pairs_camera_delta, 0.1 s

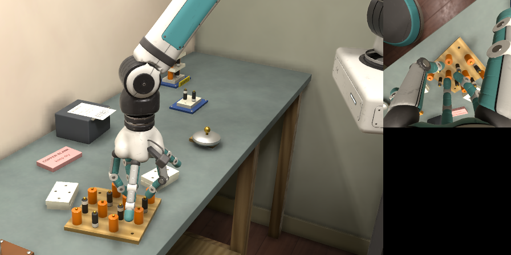R -110 130 1083, -5 90 44, -92 -20 32, 28, tips 0 -22 146, 113 -37 129, 13 18 146, -13 18 147, -113 -37 129. Camera 673, 5 -90 -43

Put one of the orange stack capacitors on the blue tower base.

position x=-2 y=+9 z=-5 rotation rx=-0.3 ry=+0.0 rz=+0.1 grip=+1 thumb thumb_x=+0 thumb_y=+0 thumb_z=+0 index index_x=+0 index_y=+0 index_z=+0 middle middle_x=+0 middle_y=+0 middle_z=+0 ring ring_x=+0 ring_y=+0 ring_z=+0 little little_x=+0 little_y=+0 little_z=+0
